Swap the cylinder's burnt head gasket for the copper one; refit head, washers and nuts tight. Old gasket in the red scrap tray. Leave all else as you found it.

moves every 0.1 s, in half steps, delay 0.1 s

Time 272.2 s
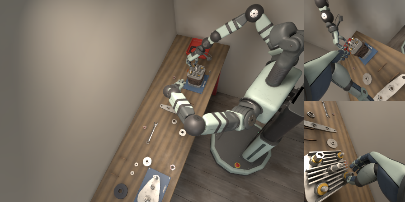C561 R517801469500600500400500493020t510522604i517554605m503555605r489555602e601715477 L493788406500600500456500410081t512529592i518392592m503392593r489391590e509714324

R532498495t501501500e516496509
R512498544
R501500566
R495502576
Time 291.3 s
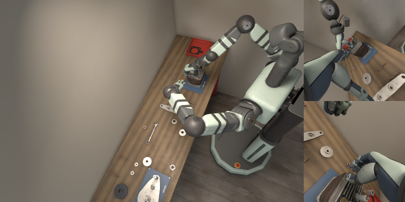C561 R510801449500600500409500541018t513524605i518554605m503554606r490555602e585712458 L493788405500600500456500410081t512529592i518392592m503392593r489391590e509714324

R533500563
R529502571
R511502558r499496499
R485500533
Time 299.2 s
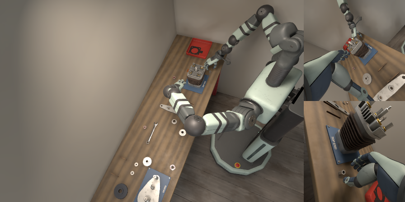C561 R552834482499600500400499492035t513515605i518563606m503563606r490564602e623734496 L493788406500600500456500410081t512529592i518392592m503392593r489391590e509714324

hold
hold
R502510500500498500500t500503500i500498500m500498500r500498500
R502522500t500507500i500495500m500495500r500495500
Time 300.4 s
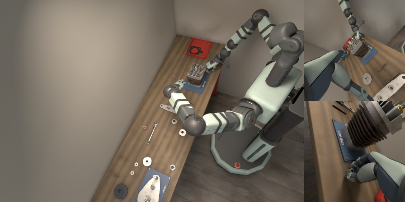C561 R552844481500600500401500488009t513528605i518551606m503549606r490550603e619741496 L493788406500600500456500410081t512529592i518392592m503392593r489391590e509714324

Rm500494499r500494499
Rt501508498i500494498m500499499r500494499
Rt501514496i500492498m500500499
hold
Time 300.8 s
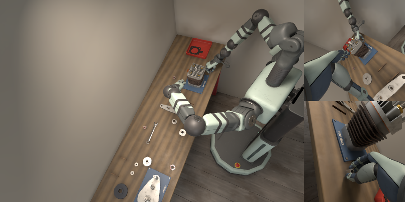C561 R552844481500600500401500488008t513527605i518549605m503545606r490543602e619741496 L493788406500600500456500410081t512529592i518392592m503392593r489391590e509714324

Rt501512497m500498499
R502498498i499491497
R502492498m501496499
R502480500
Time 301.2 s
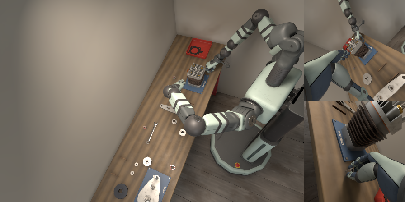C561 R552844481500600500401500488006t512530605i519550606m503547606r490541602e619741496 L493788406500600500456500410081t512529592i518392592m503392593r489391590e509714324

R502458500
R502436498t502512496i498490497m500497498
R500414496502498500500e526444491
R498400496502496498500i499490497e534438489
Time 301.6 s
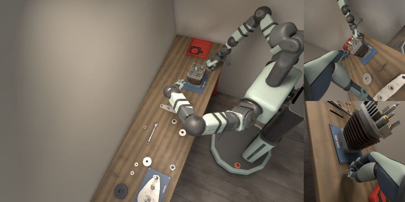C561 R552834481500600500401500488006t512530605i518550606m503547606r490541602e624732495 L493788406500600500456500410081t512529592i518392592m503392593r489391590e509714324

R496392496500494498500e531434483
R496392494500494500500t502513496
R496392494500494500500
R492396492
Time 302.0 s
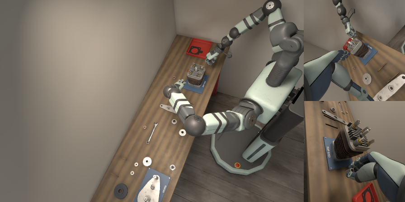C561 R550813480500600500401500485006t512530605i518550607m503547605r490541602e629721492 L493788406500600500456500410081t512529592i518392592m503392593r489391590e509714324

R481412483500496500500i499489496
R469432471500494500500
R450458456500494498500
R438480447500494498500t502514495
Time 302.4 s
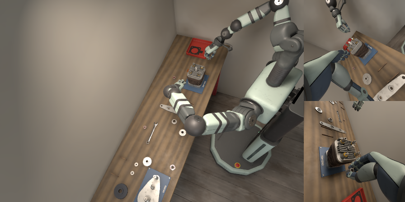C561 R546794477500600500402500481006t512530605i519549606m503547605r490541602e631710486 L494788406500600500456500410081t512529592i518392592m503392593r489391590e509714325

R442498449500496500500
R456508460500496502500
R479512477
R496510492
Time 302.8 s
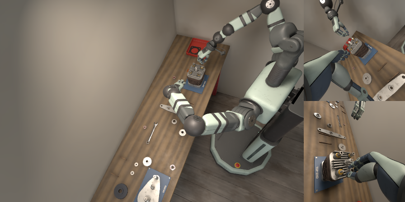C561 R533793466500600500403500477005t512530605i519549606m503547605r490541602e616708481 L493788406500600500456500410081t512529592i518392592m503392593r489391590e509714324

hold
hold
hold
hold
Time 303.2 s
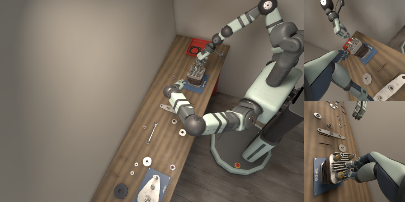C561 R533794466500600500403500477005t512530605i519549606m503547605r490541602e616709481 L493788406500600500456500410081t512529592i518392592m503392593r489391590e509714324

R502504500
R504510500
R504516502t503514496i498488496
R504518502
R502518502
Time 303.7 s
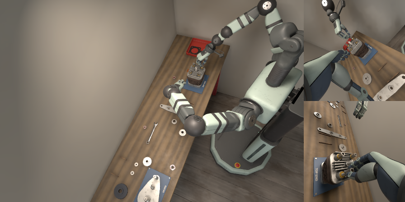C561 R533796466500600500403500477006t512530605i518550606m503547605r490541602e615710482 L493788406500600500456500410081t512529592i518392592m503392593r489391590e509714324

R502514500
R504510500
R504506500
R502504500
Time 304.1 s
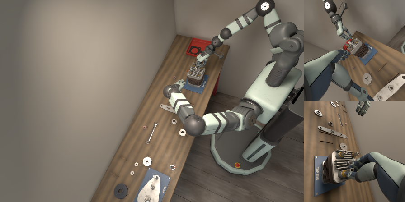C561 R533799466500600500403500477006t513530605i518550607m503547605r490541602e614712483 L493788406500600500456500410081t512529592i518392592m503392593r489391590e509714324

hold
hold
R502496498
Rt502511496i500492497m500498499
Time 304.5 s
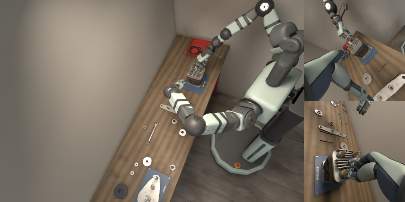C561 R533800466500600500403500477006t512529605i518549606m503546605r490541602e614712483 L493788406500600500456500410081t512529592i518392592m503392593r489391590e509714324

Rt501504499i500497499m500499500
Rt500499500i500501500m500501500
Rr500501500
Ri500501500m500501500r500502500
Rt500500499i500501500m500502500
Rt500498500i500503500m500504500r500504500
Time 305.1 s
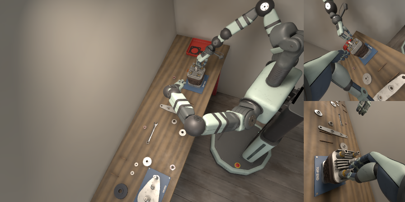C561 R533800466500600500403500477010t512527606i518551607m503548605r490543602e614712483 L493788406500600500456500410081t512529592i518392592m503392593r489391590e509714324

Rt500494499i500505499m500507500r500507500
Rr500511500
Rt501498499i500502499m500503500
hold
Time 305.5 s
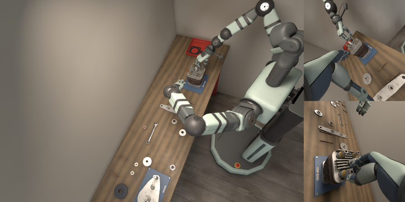C561 R533800466500600500403500477020t512522605i518555606m503554605r490551602e614712483 L493788406500600500456500410081t512529592i518392592m503392593r489391590e509714324

Rt500502500
hold
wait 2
R497502482e488506499
R496502464e482504495
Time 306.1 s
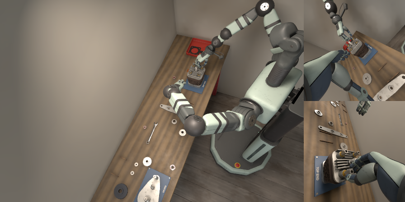C561 R533800466500600500403500477018t512524605i518555605m503555605r490554602e614712483 L493788406500600500456500410081t512529592i518392592m503392593r489391590e509714324

R520502455
R542500454
R530498499i500499500
R506498544
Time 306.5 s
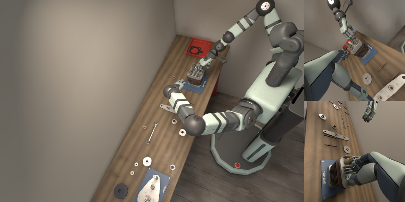C561 R537800458500600500403500477018t512524605i518555605m503554605r490554602e614711482 L493788406500600500456500410081t512529592i518392592m503392593r489391590e509714324

R491500564
R483502571r499497500
R474504547
R467502515
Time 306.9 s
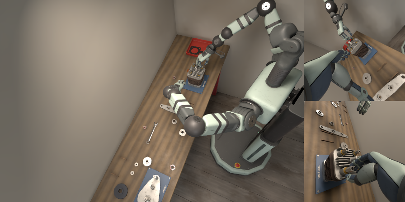C561 R534800469500600500403500477020t512524605i518557606m503556606r490555602e616713484 L493788406500600500456500410081t512529592i518392592m503392593r489391590e508714325

R483498467
R509498434
R537498432
R550496446t506504500e520492501
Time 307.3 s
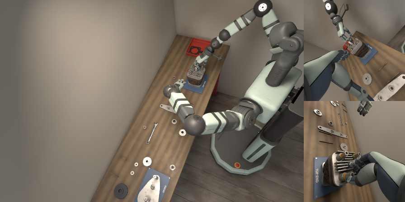C561 R532801463500600501402500478019t509521605i518554605m502552605r490555602e612712482 L493788406500600500456500410081t512529592i518392592m503392593r489391590e509714324

R532498495
R504500544t501501500
R489502565
R483504571
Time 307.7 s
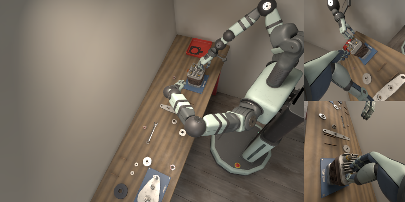C561 R535800464500600500403500476019t513524605i518554605m503558606r490557603e616712484 L493788405500600500456500410081t512529592i518392592m503392593r489391590e509714324

R476504547
R469500513
R484498465
R509498436
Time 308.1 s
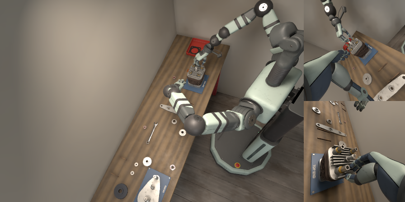C561 R530801469500600500403500477018t513524605i518555605m503555605r490555603e613714484 L493788407500600500456500410081t512529592i518392592m503392593r489391590e509714325

R535498432
R548496446
R532498495
R504500544
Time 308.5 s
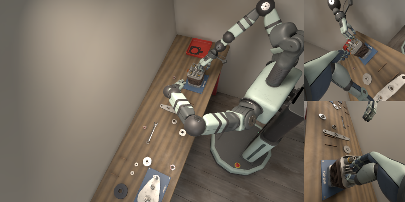C561 R537801458500600500403500477018t513524605i518554605m503554605r490555602e614711482 L494788406500600500456500410081t512529592i518392592m503392593r489391590e509714324

R489502565
R483502571r499497499
R476502547e486518507
R469500513
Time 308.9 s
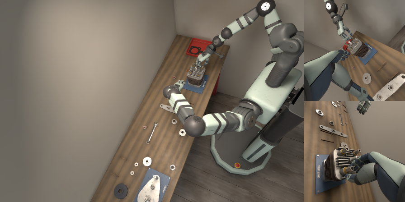C561 R533801470500600500403500477019t513524605i518556606m503555605r490555602e615714484 L493788406500600500456500410081t512529592i518392592m503392593r489391590e509714325

R485500467
R509500436
R535498432
R548496446
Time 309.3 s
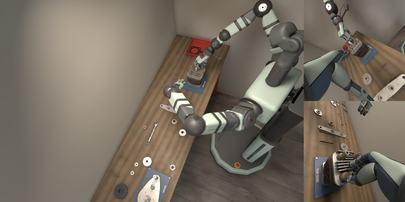C561 R533801461500600500403500478018t512523605i518554605m503553605r489555602e613712482 L493788407500600500456500410081t512529592i518392592m503392593r489391590e509714324

R532500493
R504500542
R489500565
R483502571
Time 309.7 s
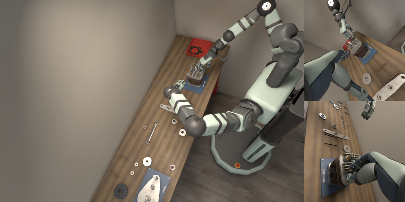C561 R536801462500600500403500477018t513524605i518554605m503555605r490559603e616712483 L493788405500600500456500410081t512529592i518392592m503392593r489391590e509714324

R476502547
R469500513
R483498467
R509498434e486494491
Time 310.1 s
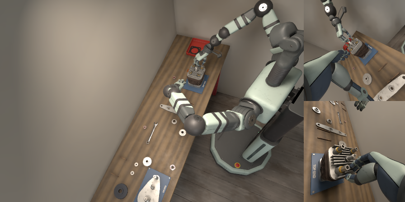C561 R530801468500600500403500477018t512524605i518554605m503555605r489555602e612714483 L493788407500600500456500410081t512529592i518392592m503392593r489391590e509714324

R537498432e506490496
R550498446e518490501
R532500493
R502498542
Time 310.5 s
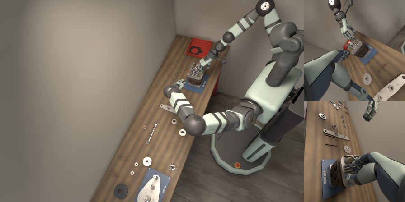C561 R537801458500600500403500477018t513524605i518554605m503554605r489555602e614712483 L494788406500600500456500410081t512529592i518392592m503392593r489391590e509714324

R489502565
R483502571
R476502547
R469500513
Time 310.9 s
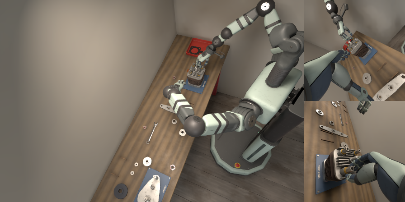C561 R533801470500600500403500477019t513524605i518556606m503555605r489555602e615714485 L493788406500600500456500410081t512529592i518392592m503392593r489391590e508714325

R483498467
R509498436
R537498432
R550498446
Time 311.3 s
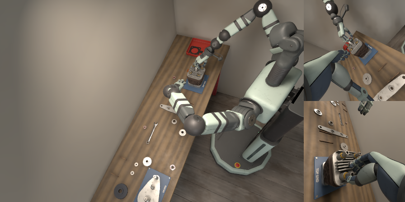C561 R532801464500600501402500478019t510522605i518554605m502552605r489555602e612713483 L493788406500600500456500410081t512529592i518392592m503392593r489391590e509714324

R532500491
R504498542
R489500565e511520518
R483504571e503522516
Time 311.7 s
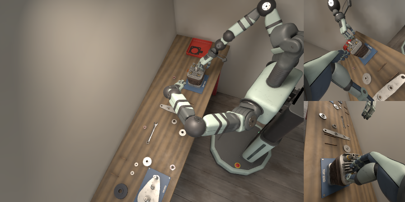C561 R536801462500600500403500476018t513524605i518554605m503555605r490559603e615712483 L493788405500600500456500410081t512529592i518392592m503392593r489391590e509714324

R474504547
R469502513
R485498467
R509498436
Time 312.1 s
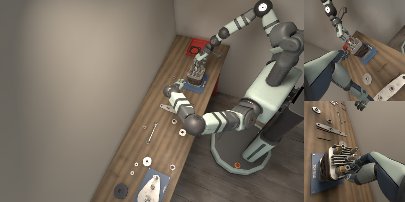C561 R530802469500600500403500477018t513524605i518555605m503555605r489555602e613715484 L493788407500600500456500410081t512529592i518392592m503392593r489391590e508714325

R535496432
R550496446
R532500491
R502500542
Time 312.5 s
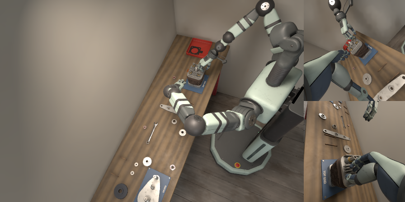C561 R537801458500600500403500477018t513524605i518554605m503554605r489555602e614712483 L494788406500600500456500410081t512529592i518392592m503392593r489391590e509714324

R489500565
R483502573
R484502551
R485500521
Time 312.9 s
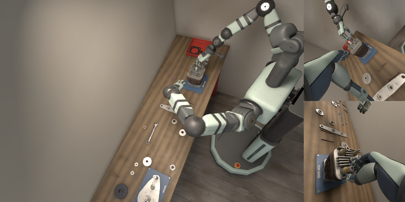C561 R534802469500600500403500477020t513524605i518557606m503555606r489555602e616714485 L493788406500600500456500410081t512529592i518392592m503392593r489391590e508714325

R493496486
R503496468
R505498474
hold
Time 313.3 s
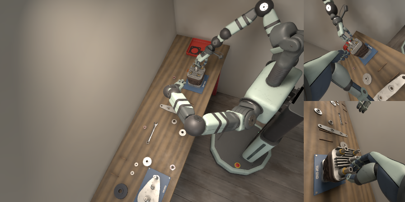C561 R533801467500600500403500477018t513524605i518554605m503555605r489555602e614714484 L493788406500600500456500410081t512529592i518392592m503392593r489391590e509714324

R504500502
hold
R502498504
R489498513
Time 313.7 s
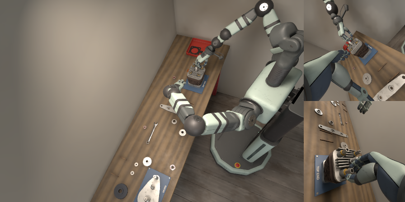C561 R533802467500600500403500477018t513524605i518554605m503555605r489555602e614713484 L493788406500600500456500410081t512529592i518392592m503392593r489391590e509714324

R481498517
R491500484e488508499
R512500445
R537498432
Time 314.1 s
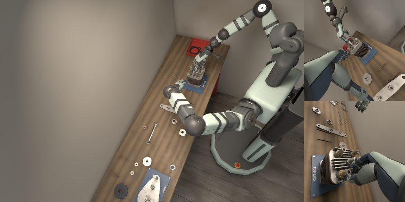C561 R530802466500600500403500478020t509521605i518554605m503555605r489555602e612714483 L493788406500600500456500410081t512529592i518392592m503392593r489391590e509714324

R550496444i500501500
R533500485
R504498538
R489500565
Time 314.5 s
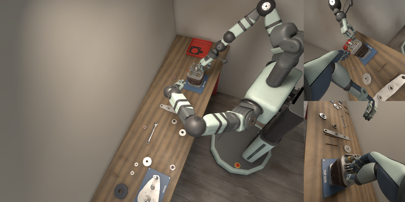C561 R537801459500600500403500477018t513524605i518555605m503554605r490555602e615712483 L494788405500600500456500410081t512529592i518392592m503392593r489391590e509714324

R481500579
R477504567
R480504537m499497499
R494500492
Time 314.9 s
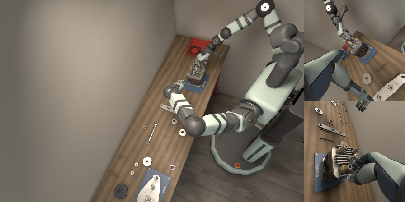C561 R533802471500600500403500477019t513524605i518556605m503555605r490555602e616715485 L493788406500600500456500410081t512529592i518392592m503392593r489391590e508714325

R505494466
R509494470
hold
hold
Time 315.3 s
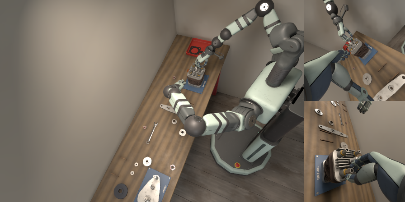C561 R533801466500600500403500477018t513524605i518555605m504555605r489555602e614714484 L493788405500600500456500410081t512529592i518392592m503392593r489391590e509714324

hold
hold
hold
R504498496
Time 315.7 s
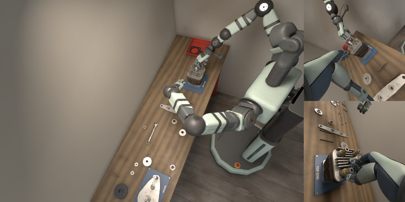C561 R533802467500600500403500477018t513524605i518555605m504555605r489555602e614714484 L493788406500600500456500410081t512529592i518392592m503392593r489391590e509714325

R504498496
hold
hold
R491500514
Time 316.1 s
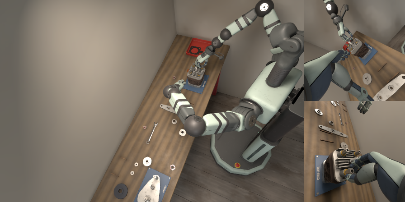C561 R533801466500600500403500477018t513524605i518555605m504555605r489555602e614714484 L493788406500600500456500410081t512529592i518392592m503392593r489391590e509714324

R481500521
R491498486
R514498445
R539498432e506488496
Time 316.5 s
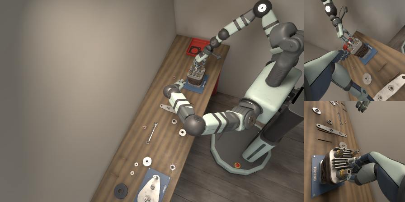C561 R531802466500600500403500478020t509522605i518555605m504555605r489555602e612714483 L493788406500600500456500410081t512529592i518392592m503392593r489391590e509714324

R550496444e518492503
R532500489
R504498540
R487500565
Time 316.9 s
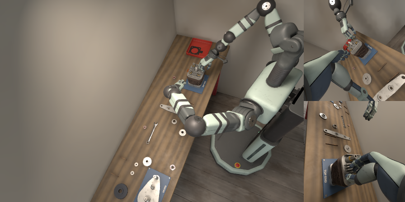C561 R537801459500600500403500477018t513524605i518555605m504554605r490555602e615712483 L494788405500600500456500410081t512529592i518392592m503392593r489391590e509714324

R481500577
R477502565r498496499
R478504541r499498500
R494502496m499499500
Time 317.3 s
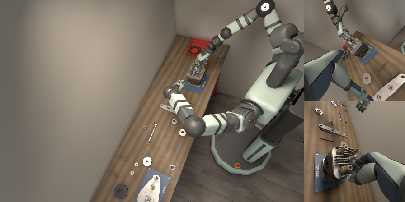C561 R533802470500600500403500477019t513524605i518556606m504555605r490555602e616715485 L493788406500600500456500410081t512529592i518392592m503392593r489391590e508714325

R507496468
R509494470
R505496486
hold
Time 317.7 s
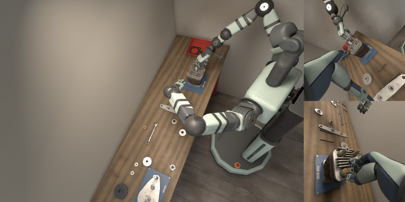C561 R533801466500600500403500477018t513524605i518555605m503555605r489555602e614714484 L494788405500600500456500410081t512529592i518392592m503392593r489391590e509714324

hold
hold
hold
R504488498t500497500i500503500m500503500r501503500
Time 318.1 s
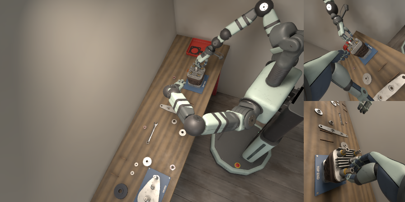C561 R533802467500600500403500477018t513524605i518555605m503555605r489555602e614714484 L493788406500600500456500410081t512529592i518392592m503392593r489391590e509714325

R504478498t500493500i500506500m500506500r501507500
R504466500t500490500i500509500m500509500r500509500
R506456502500502500500t500489500i500510500m500511500r500510500
R517450511500504500500t500489500i500511500m500511500r500511500
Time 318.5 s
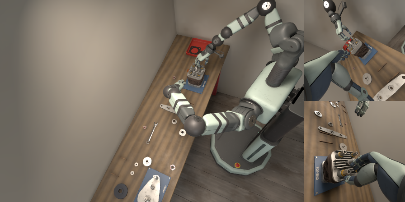C561 R533796466500600500403500477033t513517605i518562605m503562605r490562603e616712483 L493788406500600500456500410081t512529592i518392592m503392593r489391590e509714324

R533452521500508500500t500488500i500511500m500511500r500512500
R551460532500512500500i500508500m500508500
R566468541500516500500e574494509
R572472547500518500500e581500510
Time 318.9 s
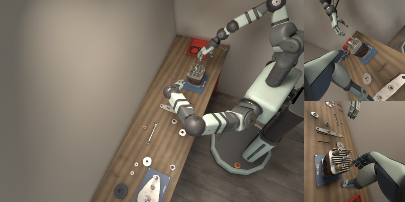C561 R541787471500600500401500484058t513504605i518574605m503575606r489575603e626707483 L493788406500600500456500410081t512529592i518392592m503392593r489391590e509714324

R574472547502520500500e582502506
R570474543502518500500
R562478537500516498500
R547484528500512498500
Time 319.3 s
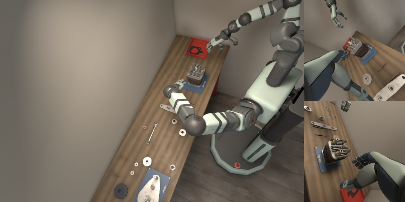C561 R558781482500600500400500499060t513503605i518575605m503575605r489576603e648708484 L494788406500600500456500410081t512529592i518392592m503392593r489391590e508714324

R531488519500508500500
R514494509500504500500
hold
hold
